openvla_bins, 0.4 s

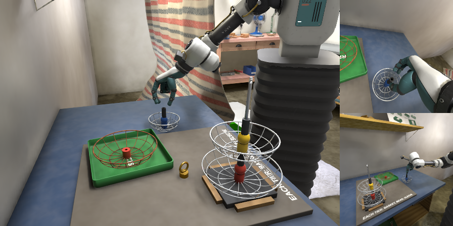R -24 -45 894, -9 97 22, -88 -18 43, 35, tips 15 22 124, 24 72 125, 7 72 125, -10 40 66, -21 39 59. Base. Camera 1290, -2 -92 -40

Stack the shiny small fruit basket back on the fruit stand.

128 131 129 128 128 128 95 128 128 128 128 128 128 128 128 128 128 128 128 128 128 128 128 128 128
